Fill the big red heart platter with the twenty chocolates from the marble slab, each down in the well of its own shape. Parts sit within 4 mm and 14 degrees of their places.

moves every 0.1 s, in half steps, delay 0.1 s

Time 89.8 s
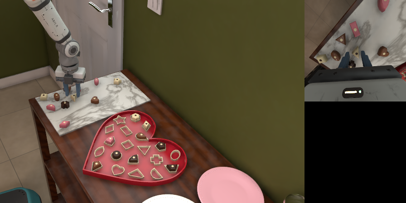C539 R431712517500600500600500497036e398572485

hold
hold
hold
R498500499500500500485
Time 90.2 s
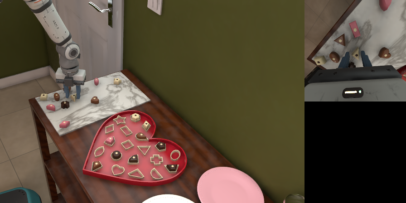C539 R431714517500600500600500497036e399573486

hold
hold
hold
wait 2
R500482500
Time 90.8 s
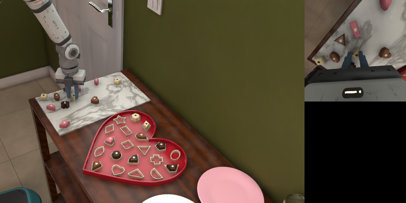C539 R431714517500600500600500497023e399573486

R503464499
R510454489500506500500
R519458473500514500500
R539468450500526500500
